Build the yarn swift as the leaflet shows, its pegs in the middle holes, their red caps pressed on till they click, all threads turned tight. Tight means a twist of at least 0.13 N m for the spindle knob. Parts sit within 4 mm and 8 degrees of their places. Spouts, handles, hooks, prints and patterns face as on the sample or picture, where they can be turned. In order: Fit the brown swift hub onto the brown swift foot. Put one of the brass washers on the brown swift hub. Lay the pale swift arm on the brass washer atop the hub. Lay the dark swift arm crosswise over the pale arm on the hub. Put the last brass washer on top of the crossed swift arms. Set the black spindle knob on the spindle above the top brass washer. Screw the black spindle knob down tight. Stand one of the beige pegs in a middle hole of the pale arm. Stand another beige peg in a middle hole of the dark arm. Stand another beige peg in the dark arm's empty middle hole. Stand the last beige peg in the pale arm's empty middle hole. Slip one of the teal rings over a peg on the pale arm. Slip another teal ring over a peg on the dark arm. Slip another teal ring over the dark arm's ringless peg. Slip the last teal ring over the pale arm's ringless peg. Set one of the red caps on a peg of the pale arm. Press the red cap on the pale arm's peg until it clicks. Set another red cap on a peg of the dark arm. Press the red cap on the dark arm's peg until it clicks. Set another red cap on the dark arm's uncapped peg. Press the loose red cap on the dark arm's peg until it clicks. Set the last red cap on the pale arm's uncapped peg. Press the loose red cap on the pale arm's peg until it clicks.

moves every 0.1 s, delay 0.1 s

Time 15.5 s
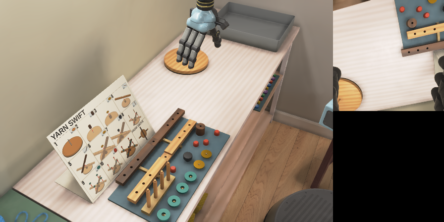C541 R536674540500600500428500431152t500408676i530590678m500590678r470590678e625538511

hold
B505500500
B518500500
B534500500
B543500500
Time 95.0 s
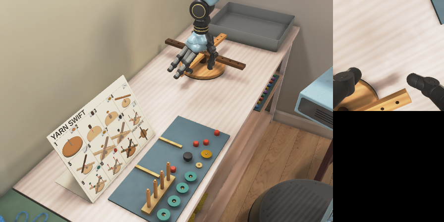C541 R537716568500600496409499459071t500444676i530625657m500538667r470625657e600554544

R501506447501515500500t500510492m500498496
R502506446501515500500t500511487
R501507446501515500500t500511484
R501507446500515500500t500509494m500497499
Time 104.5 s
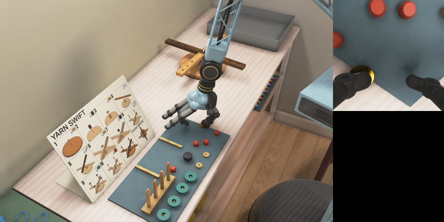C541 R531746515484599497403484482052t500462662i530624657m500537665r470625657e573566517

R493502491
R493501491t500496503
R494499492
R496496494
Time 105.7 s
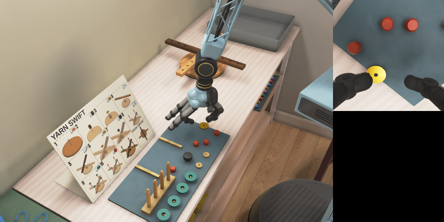C541 R536739511499600500402499481047t500463660i530624657m500534663r470624657e575560506

Rt500503499i500497503m500495498r500501499
R500500501t500502499i500501499m500499500r500505495
Rt500501499i500503497m500497499r500505496
Rt500501499i500504496m500502500
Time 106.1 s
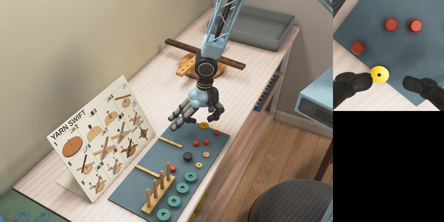C541 R537739511500600500402500481043t500464659i530621660m500531660r470619662e575560505

Ri500504496
Rr500504496
Ri500503497
R500500500i500503497
Rr500504496
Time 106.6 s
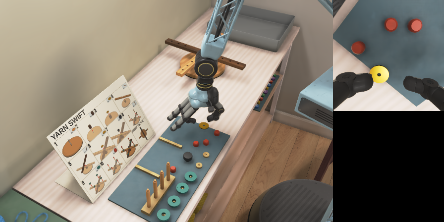C541 R537739511500600500402500481044t500465658i530621661m500533660r470622660e575560505

R502503503i500503497
R504506506
R507510510
R508513512i500503497
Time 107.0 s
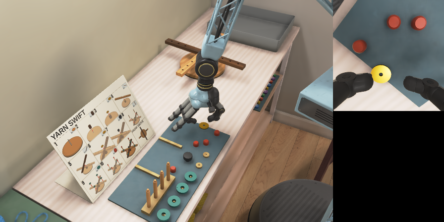C541 R538740513500600500402500481044t500465658i530619662m500533660r470622660e574561506

R507515509
R504516505i500503497
R501513502i500503497
R501510500t500503500i500507494m500498500r500503497
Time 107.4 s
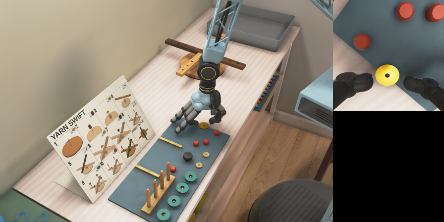C541 R540747516500600500402500481044t500465658i530617663m500533660r470622660e571566510

R501507500t500507500i500508493m500495500
R500505500m500491500
Rm500495500
Rt500499500m500495501
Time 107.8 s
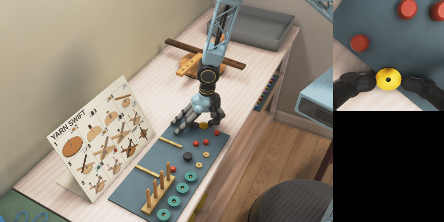C541 R540749516500600500402500481034t500470658i530622660m500527660r470621660e569568511

Rt500499499m500499500
Rt500501498i500501499m500496498r500501499
R501502500i500498502r500499501
Rt500504499i500496503m500496499r500497502
Ri500496503r500496503
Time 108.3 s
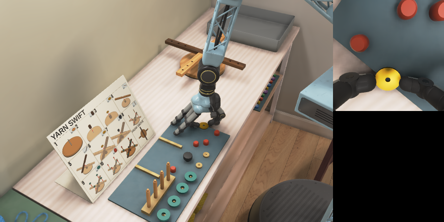C541 R540750516499600500402499481033t500470657i530621661m500526659r470620661e569568511

Ri500496503
Ri500494505r500493505
R501501500t500503499i500493505r500493505
R501499500
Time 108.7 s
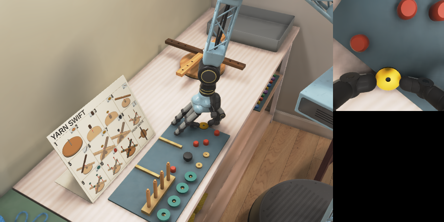C541 R540749516499600500402499481033t500470657i530618663m500526659r470618663e569568511

R501496500500500498500i500497502m500495498r500493505
R501494500t500504499i500494504m500494498r500492505
R501493500i500492505m500493498r500492505
R500493500t500505498i500492505m500492497r500492505
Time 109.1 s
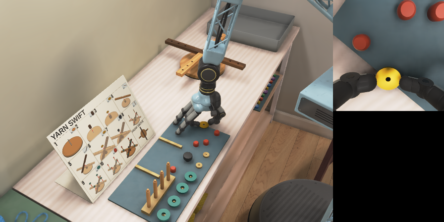C541 R540748516500600500402500481033t500470658i530613666m500526660r470610668e570567511

R500493500i500492505r500492505
Ri500492505r500492505
Ri500492505r500492504
hold
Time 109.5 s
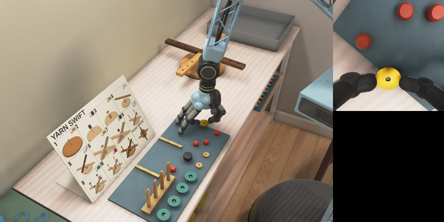C541 R540745516500600500402500481032t500470658i530603673m500526660r470601674e572565510

R500499500
Ri500498501r500497501
hold
R500499500
R500494501
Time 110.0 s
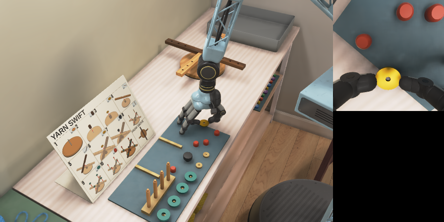C541 R540745516500600500402500481032t500470658i530598675m500526660r470595676e572565510

R501487502
R501476509
R502469519
R503472534
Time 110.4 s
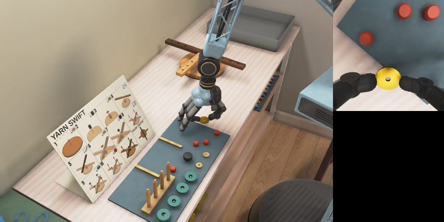C541 R540740518500600500402500481032t500470658i530598675m500526660r470595676e576561511

R504479546
R503486552
R503488552
R504489553
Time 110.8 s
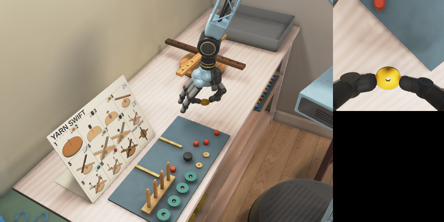C541 R541730535500600500402500481032t500470658i530598675m500526660r470595676e585555522

R504489553
R503489553500500501500
R503488552
R504489553
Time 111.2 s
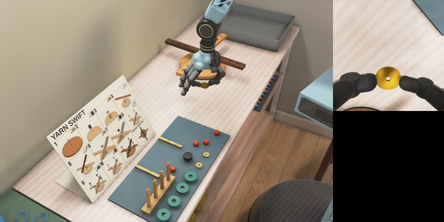C541 R542725558500600500402500481032t500470658i530598675m500526660r470595676e593554536

R504489553
R504489553e513504520
R504488553e512504519
R503488552501500501500e513505521
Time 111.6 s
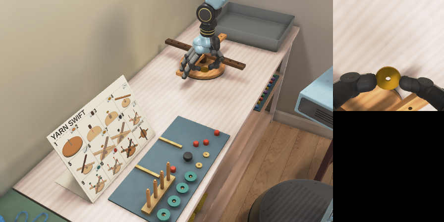C541 R544721581500600500402500481032t500470658i530598675m500526660r470595676e600555547

R503489552
R504490553t500505499i500499500m500491496
R504489553
R504488552
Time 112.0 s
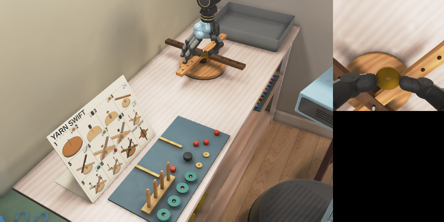C541 R545716603499600500402499481032t500470658i530598675m500526660r470595676e605559557

R503490550i500498501
R503500543
R502509533
R501514518
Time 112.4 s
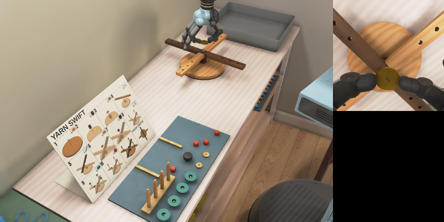C541 R547712624499600500402499481031t500470659i530596676m500525659r470595676e609564566

R500513507t500506497i500499500
R500508501
hold
hold
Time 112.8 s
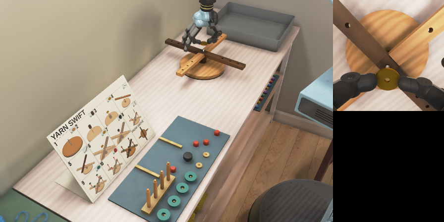C541 R547718629499600500402499481030t500471659i530594677m500524659r470595676e608569570

hold
hold
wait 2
R500505499502500499500
R500511498503500497500
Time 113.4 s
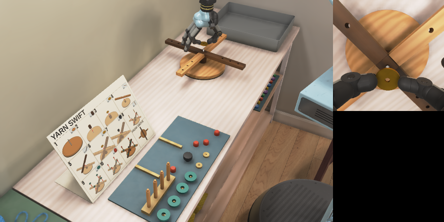C541 R547718629499600501402499481030t500471658i530594676m500524659r470595676e608569570

R499514497503500496500
R499513499503500497500
R500510500502500498500
R501508499
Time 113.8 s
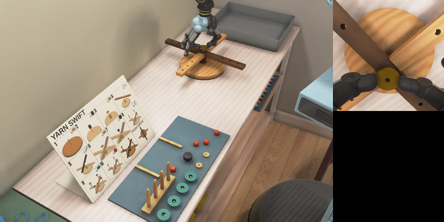C541 R547723629503600505402504481030t500471658i530594676m500524659r470595676e602572568

R500505499
R500502500
hold
hold
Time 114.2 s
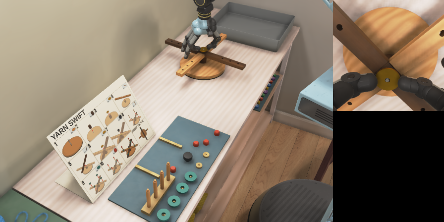C541 R547725629504600505402505481030t500471658i530594676m500524659r470595676e601573568

hold
R500502500
R500505500t500504498m500495498
R500507500t500501499m500498499
R500506500t500499500m500501500
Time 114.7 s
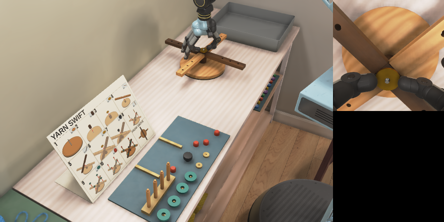C541 R547727629504600505402505481030t500471658i530594676m500524659r470595676e601574568

hold
R500500500t500498500m500502500
Rt500497500i500511494m500504501r500511494
Rt500494500i500519489m500508501r500520489
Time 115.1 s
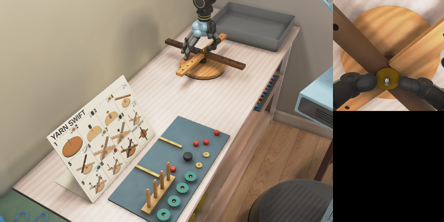C541 R547728629504600505402505481032t500470658i530594676m500525659r470595676e600575569

Rt500493501i500520488m500509502r500520488
Rt500494501i500518488r500518488
Ri500513491r500512491
R501499500i500508494
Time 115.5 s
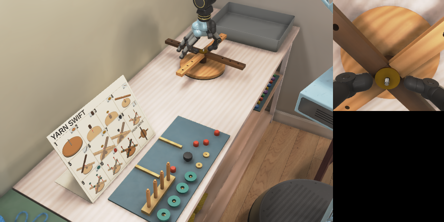C541 R547728629504600505402505481047t500464659i530617663m500534661r470618662e600575569

R501496500i500505496r500504496
R500491500
R500484500
R500480500
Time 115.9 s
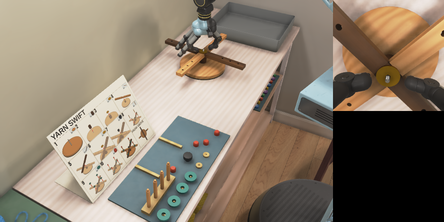C541 R547725629504600505402505481049t500463659i530625657m500535661r470624657e601574568

R500483500
R500490500
R500496500
hold
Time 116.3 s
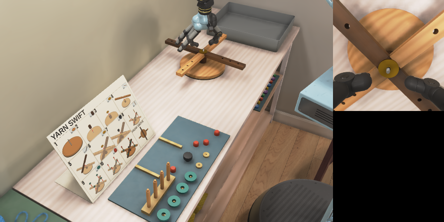C541 R547719629504600505402505481049t500463659i530625657m500535661r470624657e603570566

hold
R500500500
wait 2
Rt500499501m500501501
Rt500492508m500509508
Rt500475517m500526516
Rt500457517m500540516
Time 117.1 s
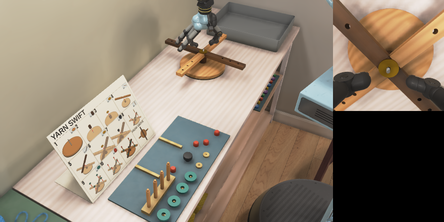C541 R547719629504600505402505481058t500459664i530625657m500540666r470624657e603569566

Rt500455509m500544508
Rm500529502
Rt500483498m500515499
hold
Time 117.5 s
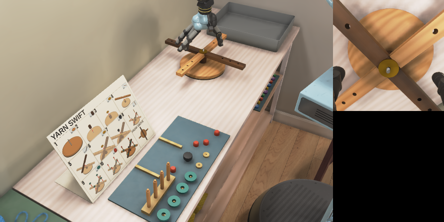C541 R547719629504600505402505481152t500411677i530625657m500588678r470624657e603569566

hold
R500493499t500501500m500498500
R500485497t500505500m500494500
R498477487t500508499m500491500
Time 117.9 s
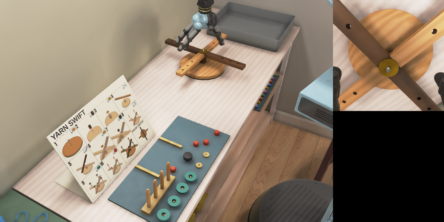C541 R547717629504600505402505481152t500409677i530625657m500589678r470624657e603569566

R496475475t500510499m500490500
R493483460t500510499m500490500
R491495449t500509499m500490499
R491504445t500507500m500489500
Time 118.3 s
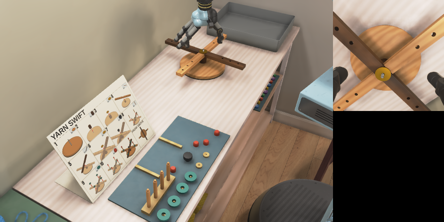C541 R545709616504600506402505481132t500421676i530625657m500576679r470624657e604560558

R491506444499501500500t500506500m500490500
R490505444t500507500m500489500
R490505444t500507500m500489500
R490505444499500501500t500508500m500489500
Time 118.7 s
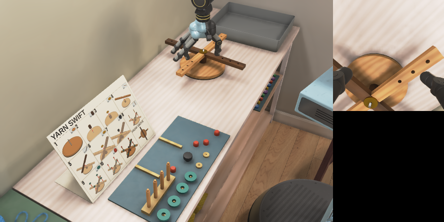C541 R541711592504600505402504482111t500428676i530625657m500563678r470624657e600555547

R491506444t500508500m500489500
R491506445498501500500t500509500m500489500
R490506444498501500500t500509500m500488500
R490506445t500509500m500488500
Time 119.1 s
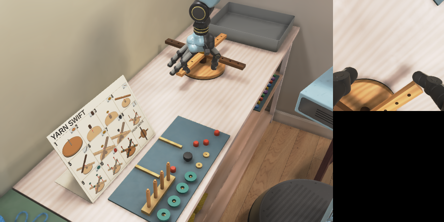C541 R537714568503600504401503483089t500437676i530625657m500550678r470624657e596551535

R491505445t500509500m500488500
R491505444499500501500t500509500m500495500
R491505444t500509500m500495500
R491505445499501501500t500510500m500496500
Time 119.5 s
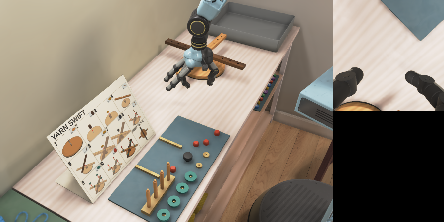C541 R533717544502600503401502484069t500447676i530625657m500538678r470624657e591550524

R490506444t500511500
R490506444t500512500
R491505445499500500500t500501499m500496499
R491505445t500503499i500498502m500492498r500498502
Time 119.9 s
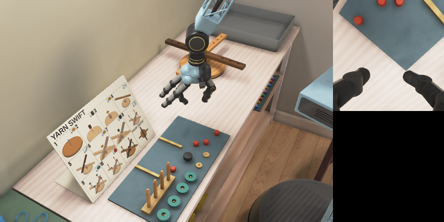C541 R529719520501600503401502484053t500458676i530625657m500535678r470624657e586550510

R491506445499501501500t500503500i500500499m500500499r500501500
R491506444t500505500m500502501
R491505445t500505500i500501499m500504501
R490505445498500500500t500502500i500502498m500497500r500498501
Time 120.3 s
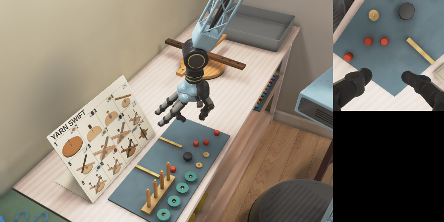C541 R525721496500600502401501485049t500461676i530621660m500533678r470625656e582551496

R491507446t500502500m500501500r500499500
R492513453499500501500i500505496
R494518462
R496520478i500504496
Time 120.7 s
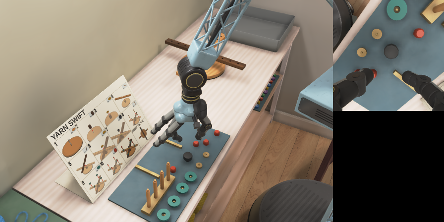C541 R522726474500600501401500486047t500463676i530622659m500533678r470624657e578555483

R498516492
R501509499r500500501
hold
Rr500500501
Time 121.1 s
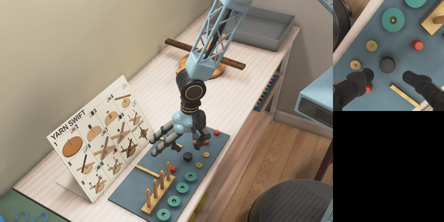C541 R521732470500600501401500485047t500463676i530625657m500534678r470625656e574560479

hold
hold
R500506500r500501499
R500513500
